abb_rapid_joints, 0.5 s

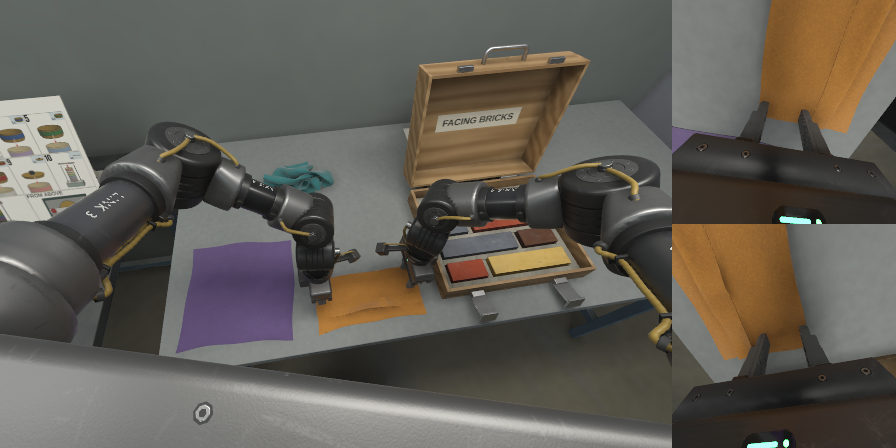R joints 70 14 -118 80 -54 -14 51, 471 -137 16, 0 1 -100, 96 28 0, 43. L joints 68 7 -120 89 -57 -21 97, 401 82 15, 0 0 -100, -96 -27 1, 43. Torso joints 934. Base. Head 7 57. Camera 119 8 777, 54 7 -84, 12 -99 0
T_ROB_R: MoveAbsJ [69.7,13.6,-117.6,80.1,-54.4,-14.2,50.8], vmax, fine, tool0;
T_ROB_R: g_MoveTo 43.0;
T_ROB_L: MoveAbsJ [68.5,7.3,-120.2,89.2,-56.5,-20.6,97.3], vmax, fine, tool0;
T_ROB_L: g_MoveTo 42.7;
Set_torso [934.3];
Set_base [0.0,0.0,0.0];
Set_head [6.9,57.3];

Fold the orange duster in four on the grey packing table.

T_ROB_R: MoveAbsJ [69.2,13.3,-117.7,79.0,-54.0,-14.0,50.2], vmax, fine, tool0;
T_ROB_L: MoveAbsJ [68.1,7.1,-120.3,88.3,-56.1,-20.6,96.7], vmax, fine, tool0;
Set_head [7.1,57.2];
